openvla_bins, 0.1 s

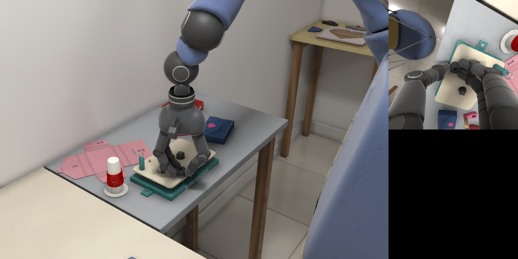R -29 94 1039, 0 87 50, -95 -15 26, 16, tips 0 -18 176, 15 21 178, -15 20 178. Camera 653, 1 -87 -49

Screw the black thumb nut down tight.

128 128 128 128 158 146 0 128 130 127 128 127 128 128 128 128
